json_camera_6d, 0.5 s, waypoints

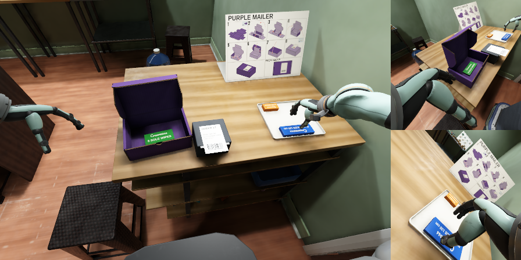R 376 -39 649, -2 62 79, -14 -78 61, 53, tips 13 7 104, 18 72 105, 3 72 105. L -328 16 441, 44 78 44, -24 57 -79, 81, tips 13 10 103, 18 -89 104, 3 -90 106. Base. Head -10 46. Camera 1386, 2 -62 -78
{"right": {"position": [0.376, -0.039, 0.649], "rotation": [-0.990, 0.095, -0.101, -0.137, -0.782, 0.608], "gripper": 0.053, "thumb": [0.013, 0.007, 0.104], "index": [0.018, 0.072, 0.105], "middle": [0.003, 0.072, 0.105]}, "left": {"position": [-0.328, 0.016, 0.441], "rotation": [0.866, -0.245, -0.436, -0.235, 0.569, -0.788], "gripper": 0.081, "thumb": [0.013, 0.010, 0.103], "index": [0.018, -0.089, 0.104], "middle": [0.003, -0.090, 0.106]}, "base": [0.000, 0.000, 0.000], "head": [-0.173, 0.802]}

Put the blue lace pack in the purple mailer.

{"right": {"position": [0.410, -0.029, 0.677], "rotation": [-0.991, 0.096, -0.095, -0.134, -0.780, 0.611], "gripper": 0.053, "thumb": [0.013, 0.007, 0.104], "index": [0.018, 0.072, 0.105], "middle": [0.003, 0.072, 0.105]}, "left": {"position": [-0.328, 0.016, 0.442], "rotation": [0.866, -0.245, -0.435, -0.235, 0.569, -0.788], "gripper": 0.081, "thumb": [0.012, 0.010, 0.103], "index": [0.018, -0.089, 0.104], "middle": [0.003, -0.090, 0.106]}, "base": [0.000, 0.000, 0.000], "head": [-0.173, 0.801]}
